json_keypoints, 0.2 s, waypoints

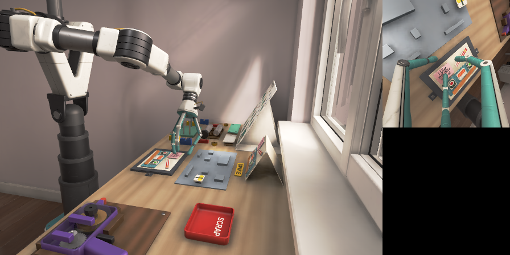R 471 73 38, 3 -53 -85, -84 -48 26, 55, tips 0 -33 200, 28 16 200, -32 16 201. Base. Camera 871 -794 395, -36 89 -27, 93 38 -1
{"arm": {"points": [467.6, 136.4, 139.9, 502.5, 91.0, 28.0, 439.9, 55.5, 47.8], "thumb": [0.0, -33.2, 199.9], "index": [28.0, 16.1, 199.6], "middle": [-32.0, 15.7, 200.7]}, "base": [0.0, 0.0, 0.000]}

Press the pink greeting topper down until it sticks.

{"arm": {"points": [466.8, 140.2, 154.9, 502.2, 94.7, 43.1, 439.2, 59.1, 62.8], "thumb": [0.0, -32.8, 199.6], "index": [27.9, 16.1, 199.7], "middle": [-31.5, 15.6, 200.6]}, "base": [0.1, 0.1, 0.000]}
